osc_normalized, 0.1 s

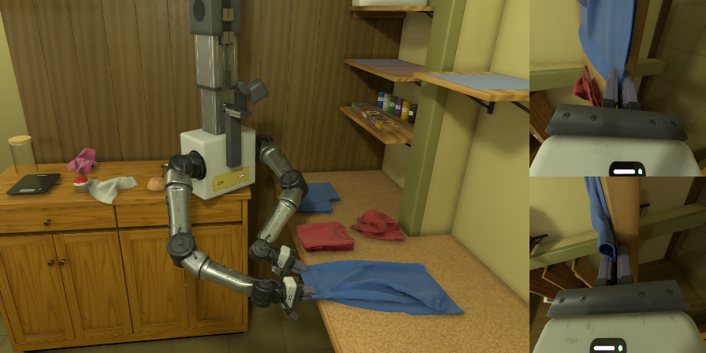R 706 -146 7, 48 86 -17, -8 -15 -98, 5. L 600 -75 12, 70 60 -37, -29 -24 -93, 5. Base. Camera 1375 -1006 891, -67 63 -39, 68 73 2

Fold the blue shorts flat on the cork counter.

[0.003, 0.002, 0.017, -0.025, 0.016, 0.000, 0.96, 0.002, 0.001, 0.015, -0.013, 0.008, 0.001, 1.00, 0.000, 0.000, 0.000]
